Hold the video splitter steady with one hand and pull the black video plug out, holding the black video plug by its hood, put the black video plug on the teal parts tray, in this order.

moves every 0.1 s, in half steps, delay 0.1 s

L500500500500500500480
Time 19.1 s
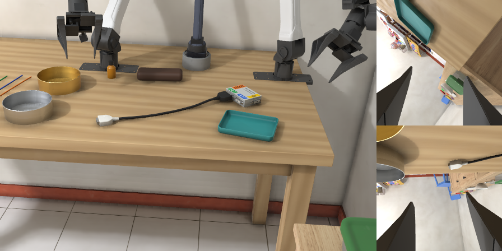C530 R429633566516567427597502523075 L599632551448561440582555486075

R516502499500492500500 L488500506507498500500
R542504501502480501493 L469500515519492504460
R577508499503462502500 L446502527534486507468
R609514500506446505494 L425506539547482510467
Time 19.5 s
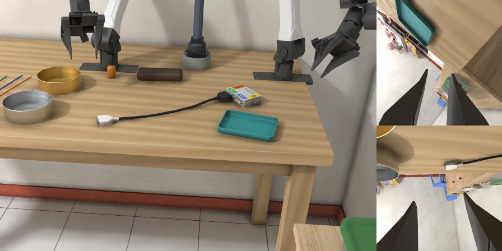C530 R433633566520567428595503530068 L596632553449564443581557491024

R630520501506434505500 L410512546556480511500
R642528504508428506496 L405516550559478511500
R646528502507426507500 L405522550560478509500
R648528501504424508500 L406528551560478509500
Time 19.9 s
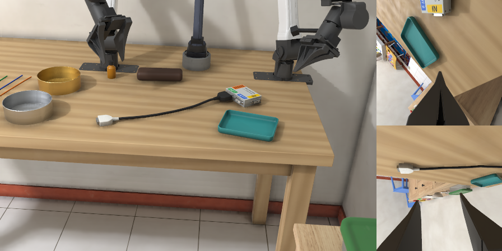C530 R455635566545569444576503565058 L580634560449576460576561520000

R646524497504424508500 L406534551562478510500
R644520496503424507500 L408536552562478510500
R646518497502424504500 L413540548557478509500
R649520499500424503500 L419542547553480509500
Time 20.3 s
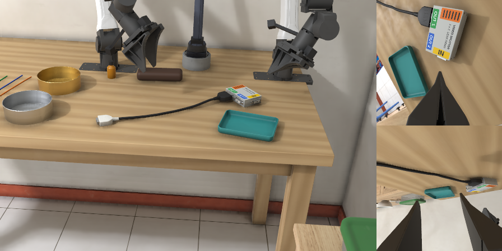C530 R480640567562573471539503592058 L564639568447583482568554550000

R650522500502424501500 L432538540545482506500
R654524498502422501500 L446532530536488504500
R648524496502424501500 L465522517522492504500
R641526496503424502500
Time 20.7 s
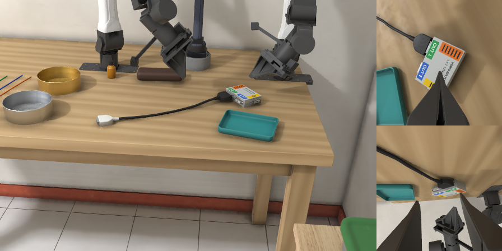C530 R506643567567574502494502600058 L553645574445583498560541569000

R623524500504434501500
R605522505504444501500
R581516507504458501500
R560510506503468500500
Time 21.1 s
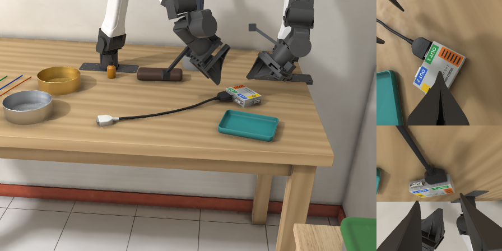C530 R526646566561575528457501591058 L552646574444583499559540570000

R538506503
R520504502500490500500
hold
hold
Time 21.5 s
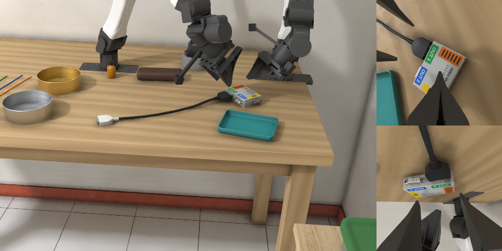C530 R532647567557575534448500586058 L552646574444583499559540570000

L496504502
R505512504502498501500 L492514501
R506526505503500502500 L487526501
R506536505502500504500 L487536501
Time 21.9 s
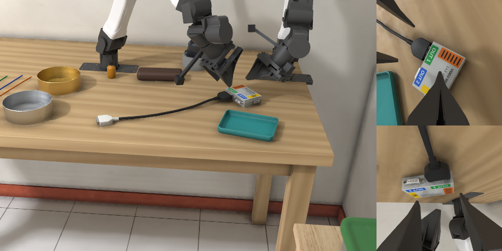C530 R532648567556575535448499585058 L551647574444583500559540570000

R505542506504500505500 L490538503
R506544509503500507500 L493534503
R506544509503502507500 L498532503501500498500
R506540509 L511536505503500490500
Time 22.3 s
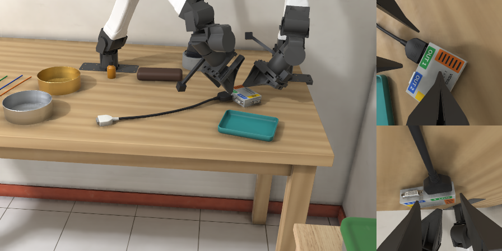C530 R534655568555576536448497585058 L549653575444583500559540570000

R504534508502500504500 L526546512505500479500
R504524505 L542560521506502467500
R502518504 L559580531508504454500
L579598537511504441500
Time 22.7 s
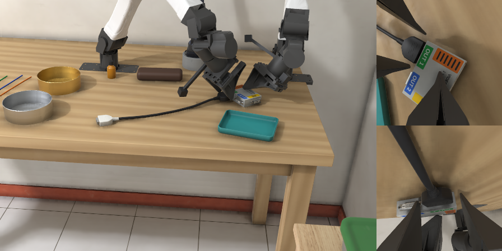C530 R535659569554576536448496585058 L550655574446584500560539570000

R499510502 L599612544513504431500
L600614546513506428500
L600612546
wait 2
R499508502502500501460 L598608542
R499508502502500501460
R501508506502500501460
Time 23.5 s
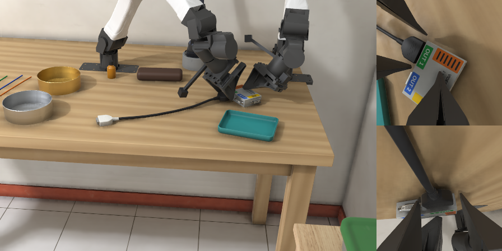C530 R534659569554576536449496586058 L550656575446584501560537571000

R500506507502500501461
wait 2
R486508495500504507500 L602608544511506427500
R467508481497508515500 L604610551514508426500
R452506470493512520500 L608610556515508425500
R439502458490516525500 L611610561518508424500
R427498447487518528500 L612610567519510422500
R416496439485520531500 L613612572520510421500
R409494432484522533500 L616612574521510419500
R400494427483524534500 L620612577
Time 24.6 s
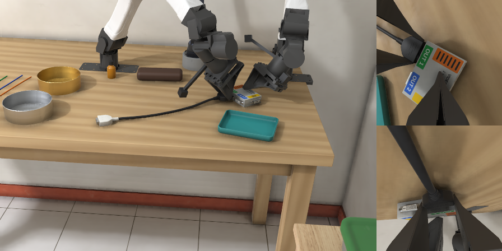C530 R534660568553577535450496586039 L550656575447585501560537571000

R395494424481526536500 L620612580524512419500
R421494445486518527500 L621612582
R461496479491506516500 L622612581525512417500
L621612582
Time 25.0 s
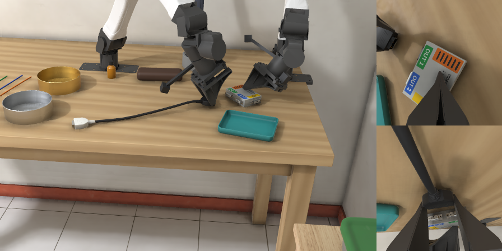C530 R520659557544587522461496592039 L551656575447585501560537571000

hold
hold
R515478483498516496500 L590584560519508440500
R530464465499532492500 L557552541513506462500
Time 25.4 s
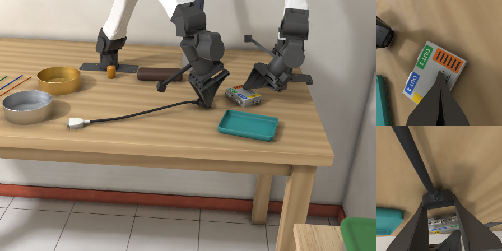C530 R519660556542588521462496592039 L550656576447585501560537571000

R554454443496546485500 L522520521506504482500
R567456425496552482500 L497492508503502500500
R575470414498558482500 L496466505502500504500
R580484407500558483500 L506444509502500501530
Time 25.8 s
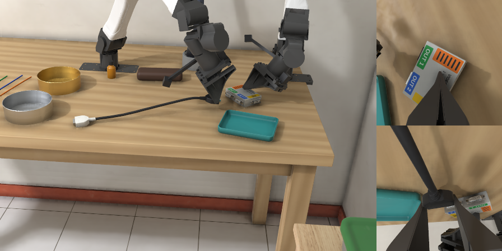C530 R526653549552585510484499599039 L549654575444583500559540570000

R579496404499550484500 L519430511
R574504401499540487500 L529430518495500496540
R561508416499526492500 L536442526497500498533
R549508439 L537456531498500499531
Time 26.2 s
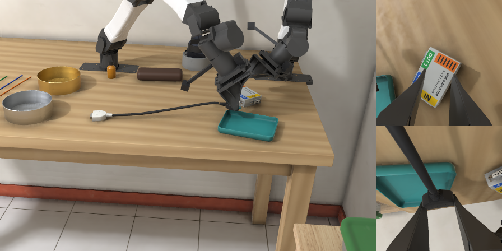C530 R540652533559580493514498599039 L551644577444583500558540571044

R528504461 L530470527
L522478518
hold
L505492504500500500500
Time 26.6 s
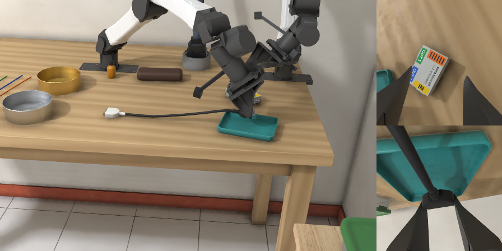C530 R547653526561579490519498598039 L557638582444583500559539571075

hold
L501496498
R500510497
R511518491
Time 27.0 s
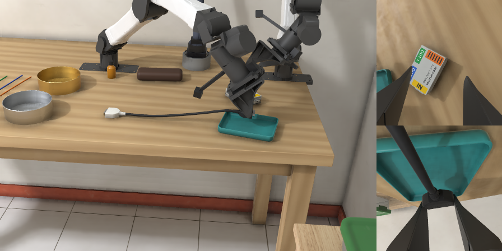C530 R547652526561578489519499598039 L557638583444583501559539571075

R521524485500500503500
R523530482500500503500
R521528488
R519522494
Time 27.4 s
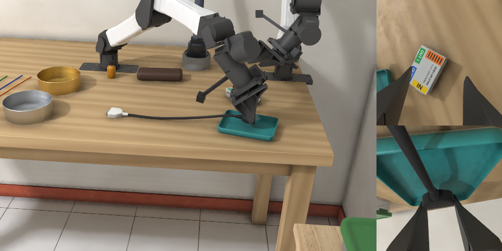C530 R549658525559580491519497598039 L557638583444583501559539571075

R515514496
hold
hold
R502510504502500501500
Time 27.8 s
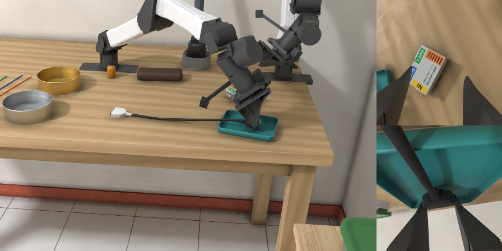C530 R551660523560580490518498598039 L557638583444583501559539571075

hold
hold
R497518510505500504516
hold
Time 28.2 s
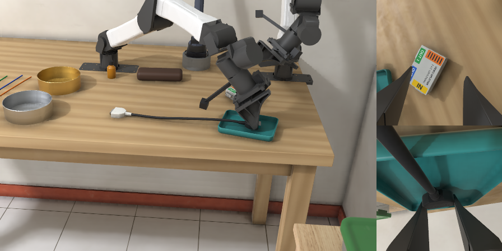C530 R552659522561578489518500598039 L557638583444583501559539571075

hold
hold
R496514509
R496492509
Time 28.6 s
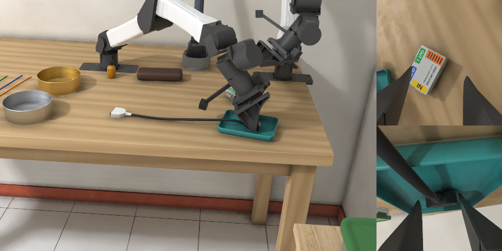C530 R551660523560579490519499598055 L557638583444583501559539571075

R495468514
R491438513
R487420518497500498520
R480420528
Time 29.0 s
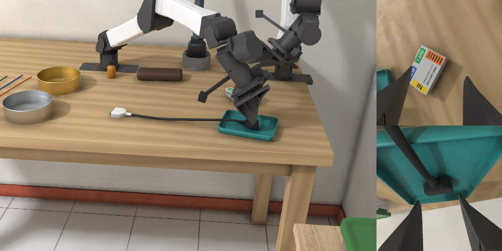C530 R549655525559581491519497598057 L557638583444583501559539571075

R467436533
R470462535
R474484533
R481494523
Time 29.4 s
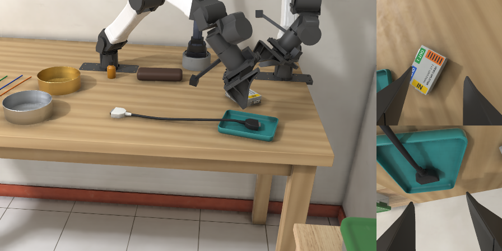C530 R545644529560579489519499598075 L557638583444583501559539571075

hold
R496496509
hold
hold
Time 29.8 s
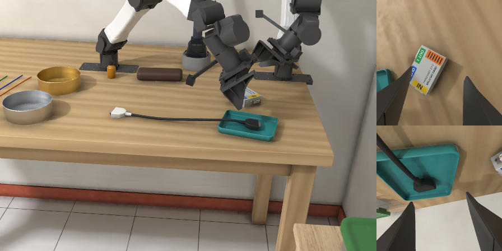C530 R544643530561579489518499598075 L557638583444583501559539571075

hold
hold
hold
hold
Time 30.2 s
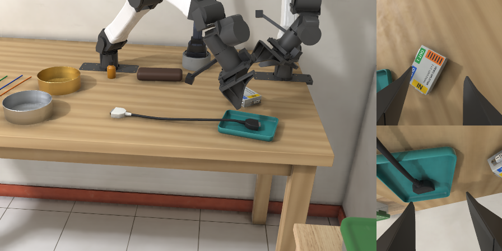C530 R543643531560579490519498598075 L557638583444583501559539571075

hold
hold
hold
hold
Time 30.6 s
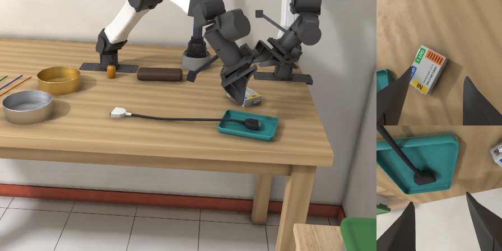C530 R543643531560580490519498598075 L557638583444583501559539571075

hold
hold
hold
hold
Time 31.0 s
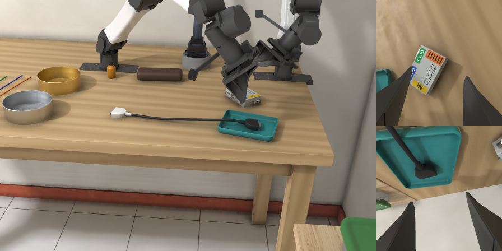C530 R543642531560579490519499598075 L557638583444583501559539571075

done
